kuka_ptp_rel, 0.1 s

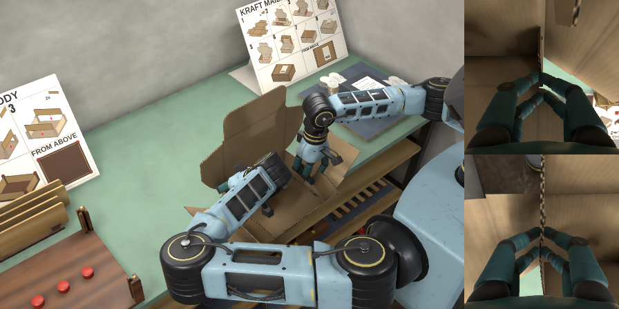R joints 70 30 -80 97 -107 91 153, 464 -88 849, 0 0 -100, -2 100 0, 0, tips 18 -6 131, 19 8 131, -19 5 131, -19 -9 131. L joints 78 48 -94 121 -141 76 172, 516 139 896, 61 1 -79, -2 100 0, 0, tips 18 2 130, 19 -9 133, -19 -3 131, -19 9 131. Torso joints 665. Base. Camera -136 660 1808, 57 -46 -69, -63 -78 0

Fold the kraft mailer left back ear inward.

; hold
